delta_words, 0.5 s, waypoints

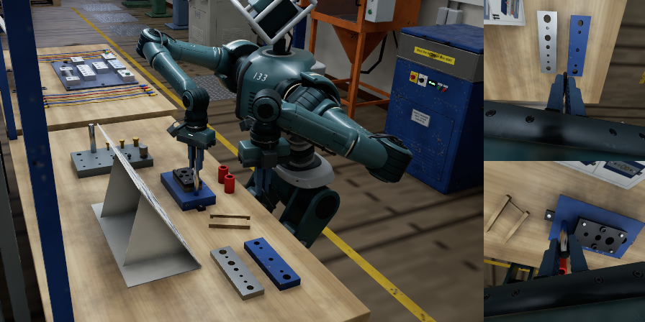R -113 673 1359, 0 100 0, -84 0 54, 15. L 69 569 1034, 0 100 1, 96 0 29, 5. Base. Camera 809, 2 43 90, 100 -4 0

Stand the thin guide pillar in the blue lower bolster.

R down 20 tipaway 0 close 15 L right 0 tipaway 0 close 5 B500500500
